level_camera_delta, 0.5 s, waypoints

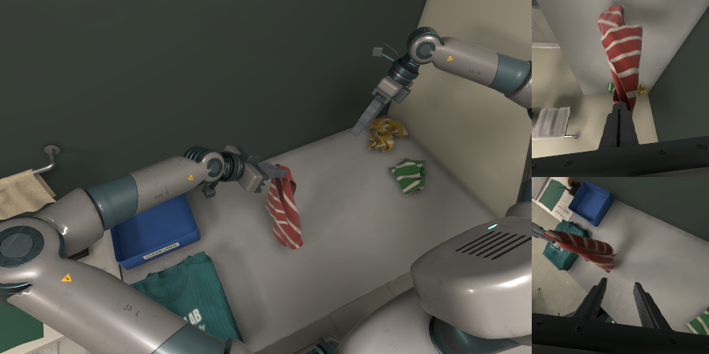R 249 655 673, -42 90 -12, 56 37 75, 54. L 16 679 536, 64 65 41, -58 5 82, 2. Base. Camera 1119, -3 79 61, 100 4 0

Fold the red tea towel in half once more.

R522527497506465523500 L486468493495504524498 B500500500
